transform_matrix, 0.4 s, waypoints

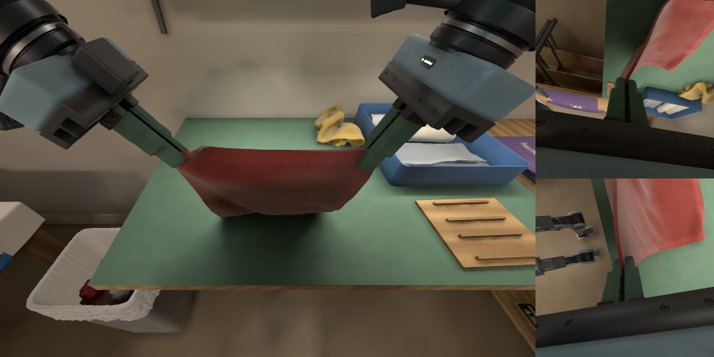R 422 -126 253, 0 34 -94, 100 -1 0, 3. L 422 116 260, 0 -57 -82, 100 0 0, 3. Base. Head 0 45. Camera 225 0 413, 71 0 -71, 0 -100 0
right matrix: 0.007 1.000 0.003 0.422 0.940 -0.007 0.342 -0.126 0.342 0.000 -0.940 0.253; gripper: 0.003
left matrix: -0.004 1.000 -0.002 0.422 0.819 0.002 -0.574 0.116 -0.574 -0.004 -0.819 0.260; gripper: 0.003
base: 0.000 0.000 0.000
head: 0.000 0.786

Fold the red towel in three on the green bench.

right matrix: 0.008 1.000 0.001 0.433 0.940 -0.008 0.342 -0.126 0.342 -0.001 -0.940 0.299; gripper: 0.001
left matrix: 0.001 1.000 0.005 0.433 0.819 0.002 -0.574 0.116 -0.574 0.005 -0.819 0.305; gripper: 0.004
head: 0.000 0.783
